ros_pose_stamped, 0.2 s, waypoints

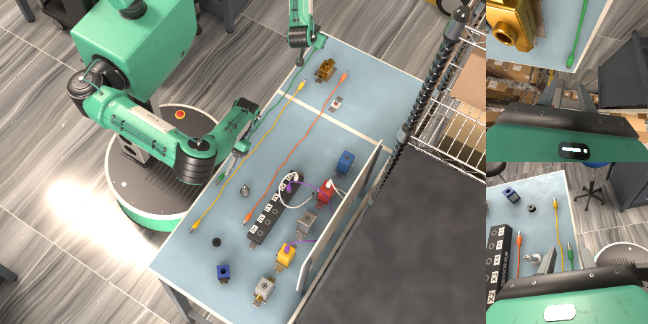R 419 -131 79, -1 -71 -71, -100 1 1, 44. L 420 495 76, 0 69 -72, -100 0 0, 44. Base. Camera 953 -734 1759, -26 35 -90, 84 55 -3
right_pose: {position: {x: 0.4192, y: -0.1312, z: 0.0794}, orientation: {x: 0.650, y: -0.657, z: 0.266, w: 0.274}}
right_gripper: {position: 0.0443}
left_pose: {position: {x: 0.4197, y: 0.4954, z: 0.0764}, orientation: {x: -0.656, y: 0.656, z: 0.266, w: 0.263}}
left_gripper: {position: 0.0438}
base: {forward: 0.0000, left: 0.0000, turn_left: 0.000}

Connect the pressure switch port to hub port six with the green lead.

right_pose: {position: {x: 0.4179, y: -0.1310, z: 0.0774}, orientation: {x: 0.651, y: -0.655, z: 0.269, w: 0.274}}
left_pose: {position: {x: 0.4197, y: 0.4991, z: 0.0756}, orientation: {x: -0.651, y: 0.657, z: 0.267, w: 0.270}}
base: {forward: 0.0000, left: -0.0001, turn_left: 0.000}
